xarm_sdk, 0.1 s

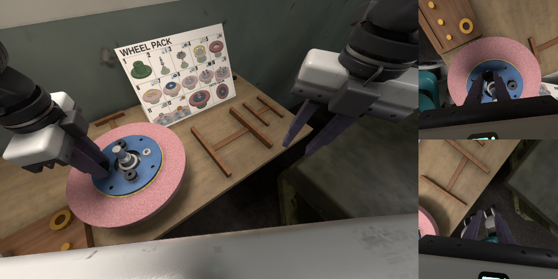R 300 -210 222, 0 0 -100, -54 -84 0, 35. L 324 235 152, 0 0 -100, 98 22 0, 27. Base. Head -5 54. Camera 143 -7 480, 58 -6 -81, -9 -100 0
right.set_servo_cartesian([300.0, -210.3, 221.6, -180.0, 0.0, -32.7])
right.set_gripper_position(233)
left.set_servo_cartesian([324.2, 234.9, 151.5, 179.9, -0.2, 102.7])
left.set_gripper_position(176)
base.move(0.0, 0.0, 0.0)
head.move(-5.4, 54.0)

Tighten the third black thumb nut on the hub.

right.set_servo_cartesian([300.1, -210.0, 221.4, -180.0, 0.0, -32.7])
left.set_servo_cartesian([324.4, 235.9, 151.5, 180.4, -0.2, 75.3])
left.set_gripper_position(2)
base.move(-0.3, 0.0, 0.0)
head.move(-5.5, 54.1)
